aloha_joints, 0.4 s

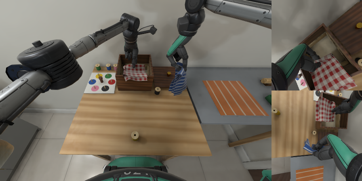R joints 107 44 -93 93 97 -94 -6, 475 -199 214, -35 -50 -79, 46 64 -61, 0, tips 15 37 125, 24 49 125, 7 50 126, -10 43 56, -22 42 51. L joints 90 1 -79 38 72 -84 36, 617 8 122, -46 1 -89, -89 1 46, 0, tips 14 -33 124, 23 -46 124, 7 -47 125, -10 -43 56, -22 -42 51. Torso joints 253. Base. Head 0 45. Camera 130 -1 499, 62 0 -78, 0 -100 0
[1.568, 0.013, -1.381, 0.670, 1.249, -1.460, 0.629, 0.00, 0.014, -0.033, 0.124, 0.023, -0.046, 0.124, 0.007, -0.047, 0.125, -0.010, -0.043, 0.056, -0.022, -0.042, 0.051, 1.859, 0.773, -1.628, 1.622, 1.697, -1.641, -0.105, 0.00, 0.015, 0.037, 0.125, 0.024, 0.049, 0.125, 0.007, 0.050, 0.126, -0.010, 0.043, 0.056, -0.022, 0.042, 0.051, 0.253, 0.000, 0.000, 0.000, -0.002, 0.785]

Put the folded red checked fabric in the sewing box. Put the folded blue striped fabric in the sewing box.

[1.531, 0.109, -1.478, 0.863, 1.146, -1.259, 0.778, 0.00, 0.016, -0.045, 0.120, 0.021, -0.041, 0.123, 0.006, -0.042, 0.122, -0.010, -0.043, 0.056, -0.021, -0.042, 0.051, 1.857, 0.773, -1.628, 1.620, 1.696, -1.640, -0.106, 0.00, 0.016, 0.052, 0.120, 0.022, 0.042, 0.122, 0.006, 0.043, 0.122, -0.010, 0.043, 0.055, -0.022, 0.042, 0.051, 0.253, 0.000, 0.000, 0.000, -0.002, 0.784]
